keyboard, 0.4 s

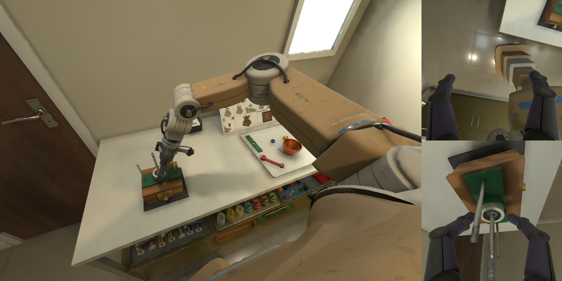R -189 467 353, -41 91 -4, 9 0 -100, 56, tips 0 -37 146, 0 36 146. L -416 155 -17, 0 100 0, 81 0 58, 126, tips 0 75 146, 0 -74 147. Base. Head -36 42. Camera 592, 0 67 74, 100 0 0

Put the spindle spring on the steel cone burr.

R> d57 r41 w5
